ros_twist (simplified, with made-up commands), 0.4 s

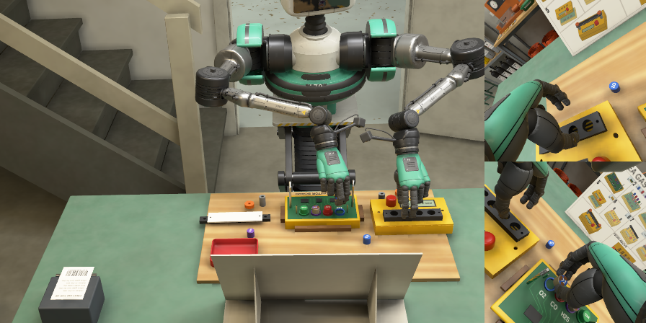R 566 46 93, 0 2 -100, 97 26 1, 12, tips 16 31 124, 24 58 125, 6 59 125, -10 40 59, -21 40 53. L 607 211 91, 1 0 -100, -99 -13 -1, 48, tips 15 -15 125, 24 -78 125, 6 -78 125, -10 -41 66, -21 -39 59. Base. Camera 2077 -64 1151, -85 -8 -53, -6 100 -6

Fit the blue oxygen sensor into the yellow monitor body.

right_twist: {linear: {x: 0.095, y: -0.202, z: 0.018}, angular: {x: 0.00, y: -0.01, z: -0.18}}
right_gripper: {position: 0.000}
right_thumb: {thumb_x: 0.000, thumb_y: 0.003, thumb_z: -0.001}
right_index: {index_x: 0.000, index_y: 0.000, index_z: 0.000}
right_middle: {middle_x: 0.001, middle_y: -0.003, middle_z: -0.001}
right_ring: {ring_x: 0.000, ring_y: 0.002, ring_z: -0.003}
right_little: {little_x: -0.001, little_y: 0.001, little_z: -0.003}
left_twist: {linear: {x: 0.094, y: -0.178, z: -0.032}, angular: {x: -0.01, y: 0.01, z: 0.76}}
left_gripper: {position: 0.048}
left_thumb: {thumb_x: 0.000, thumb_y: 0.000, thumb_z: 0.000}
left_index: {index_x: 0.000, index_y: 0.000, index_z: 0.000}
left_middle: {middle_x: 0.000, middle_y: 0.000, middle_z: 0.000}
left_ring: {ring_x: 0.000, ring_y: 0.000, ring_z: 0.000}
left_little: {little_x: 0.000, little_y: 0.000, little_z: 0.000}
cmd_vel: {linear: {x: 0.000, y: 0.000}, angular: {z: 0.000}}
